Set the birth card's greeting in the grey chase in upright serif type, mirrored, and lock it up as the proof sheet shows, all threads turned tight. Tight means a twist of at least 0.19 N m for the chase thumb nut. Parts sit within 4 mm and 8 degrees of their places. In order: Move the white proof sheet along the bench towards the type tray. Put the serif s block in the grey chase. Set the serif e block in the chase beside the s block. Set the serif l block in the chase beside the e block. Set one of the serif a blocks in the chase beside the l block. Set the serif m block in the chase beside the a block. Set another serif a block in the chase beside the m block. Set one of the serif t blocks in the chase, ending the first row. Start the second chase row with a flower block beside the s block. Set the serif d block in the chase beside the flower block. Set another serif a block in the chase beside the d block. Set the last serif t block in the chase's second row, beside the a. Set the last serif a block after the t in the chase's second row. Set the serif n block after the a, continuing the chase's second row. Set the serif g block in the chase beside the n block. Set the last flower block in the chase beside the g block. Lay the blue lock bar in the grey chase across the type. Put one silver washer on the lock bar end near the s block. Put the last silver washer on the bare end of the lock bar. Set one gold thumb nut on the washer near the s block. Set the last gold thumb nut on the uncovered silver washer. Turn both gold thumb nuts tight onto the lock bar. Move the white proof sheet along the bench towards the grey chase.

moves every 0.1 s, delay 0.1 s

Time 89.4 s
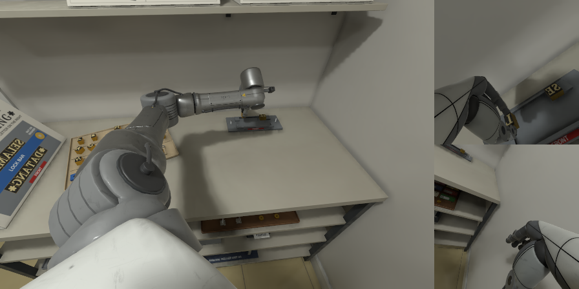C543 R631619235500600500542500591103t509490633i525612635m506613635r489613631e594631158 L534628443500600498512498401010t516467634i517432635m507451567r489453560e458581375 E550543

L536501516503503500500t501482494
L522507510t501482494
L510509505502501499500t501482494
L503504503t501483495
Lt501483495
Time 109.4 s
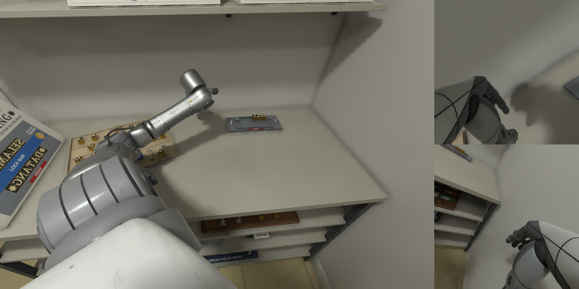C543 R632619235500600500542500591103t509490633i525612635m506613635r489613631e594631158 L474628441501600501515501401018t515473634i516425635m507453580r489457571e422605353 E550543

L436499491500498501500
L437499491500497501500
L436499491
L436499491500498501500e470493474
L436499491500497501500e472492475
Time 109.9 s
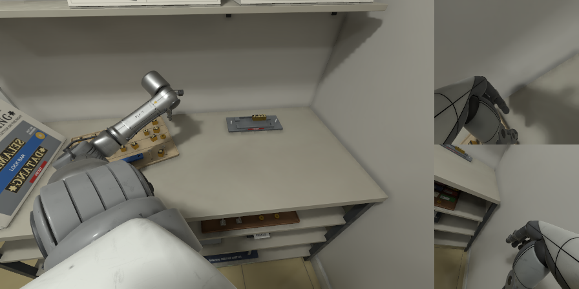C543 R632619235500600500542500591103t509490633i525612635m506613635r489613631e594631158 L440628437501600500519500402018t515473634i516425635m507453580r489457571e403603339 E550543

L437499491
L437499491500498500500
L437498491500497500500
L437498491500497501500
L437499491500498501500
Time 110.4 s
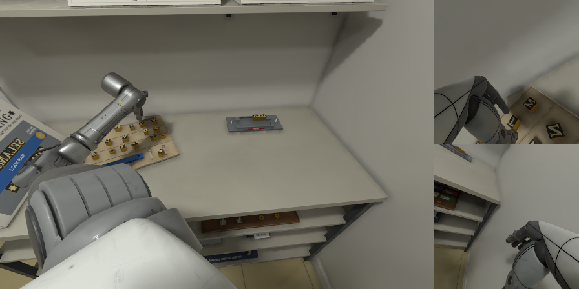C543 R632619235500600500542500591103t509490633i525612635m506613635r489613631e595631159 L406628433501600500523500403018t515473634i516425635m507453580r489457571e390600326 E550543

L441501491500498501500
L449502492
L463506494501498501500
L479513496
L492514498
